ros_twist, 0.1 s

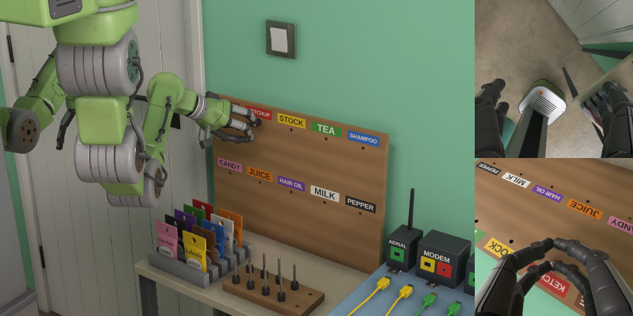R 661 -112 314, 73 -40 -55, 8 86 -50, 0, tips 18 -7 146, 18 7 146, -18 8 146, -18 -11 146. L 516 275 266, 0 0 -100, 63 -78 0, 126, tips 18 74 147, 18 -74 147, -18 -74 147, -18 74 147. Base. Camera -792 -1027 1011, 76 50 -41, 54 -84 -3

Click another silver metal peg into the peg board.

right_twist: {linear: {x: -0.205, y: -0.002, z: -0.019}, angular: {x: -0.15, y: 0.13, z: 0.17}}
right_gripper: {position: 0.008}
right_thumb: {thumb_x: 0.000, thumb_y: -0.051, thumb_z: 0.000}
right_index: {index_x: 0.000, index_y: 0.051, index_z: 0.000}
right_middle: {middle_x: 0.000, middle_y: 0.050, middle_z: 0.009}
right_ring: {ring_x: 0.000, ring_y: -0.039, ring_z: 0.010}
left_twist: {linear: {x: 0.000, y: 0.000, z: 0.000}, angular: {x: 0.00, y: 0.00, z: 0.00}}
left_gripper: {position: 0.126}
left_thumb: {thumb_x: 0.000, thumb_y: 0.000, thumb_z: 0.000}
left_index: {index_x: 0.000, index_y: 0.000, index_z: 0.000}
left_middle: {middle_x: 0.000, middle_y: 0.000, middle_z: 0.000}
left_ring: {ring_x: 0.000, ring_y: 0.000, ring_z: 0.000}
cmd_vel: {linear: {x: 0.000, y: 0.000}, angular: {z: 0.00}}
